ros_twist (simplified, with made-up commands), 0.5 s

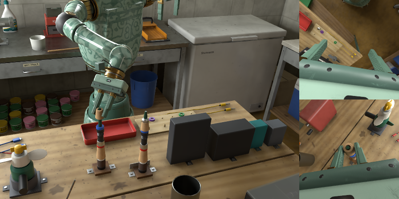R 590 -618 250, 19 -68 -71, -96 -27 0, 28. L 412 -18 431, 0 0 -100, 0 100 0, 110. Base. Camera 1258 -1225 827, -53 69 -50, 77 63 5

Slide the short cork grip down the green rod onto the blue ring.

right_twist: {linear: {x: 0.000, y: -0.001, z: -0.056}, angular: {x: 0.00, y: 0.00, z: 0.00}}
right_gripper: {position: 0.042}
left_twist: {linear: {x: 0.000, y: 0.000, z: 0.000}, angular: {x: 0.00, y: 0.00, z: 0.00}}
left_gripper: {position: 0.110}
cmd_vel: {linear: {x: 0.000, y: 0.000}, angular: {z: 0.000}}
